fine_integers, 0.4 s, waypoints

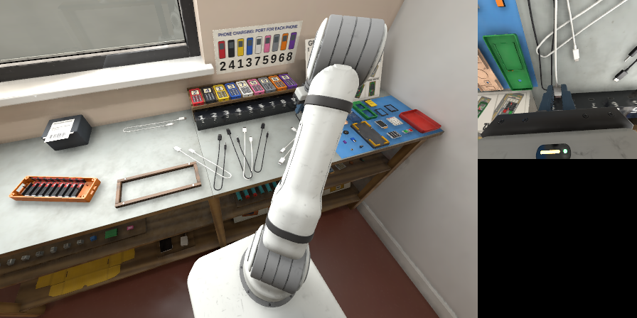R 534 -398 62, 26 -1 -97, 6 100 0, 15. Base. Camera -6 119 572, 59 -25 -77, -39 -92 0
53399,-39850,6187,885,28779,-75,1472,0,0,0

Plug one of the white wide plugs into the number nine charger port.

56104,-41677,4497,1489,28706,-320,30,-31,-1,0
